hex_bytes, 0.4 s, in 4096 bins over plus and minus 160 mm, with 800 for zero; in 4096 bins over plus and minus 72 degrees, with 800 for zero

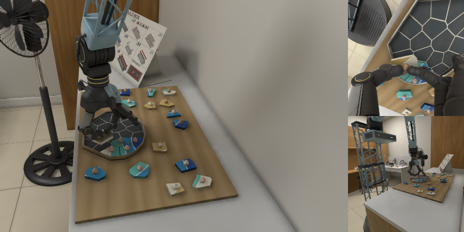R -191 543 720, 1 100 0, 65 0 76, 8, tips 0 -18 158, 30 111 167, 0 13 160, -30 112 167. Base. Camera 615, 3 54 84, 100 -6 0

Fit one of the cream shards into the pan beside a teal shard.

8407AB8E88068027E5FFF800800800800800800800800800800800800800800800
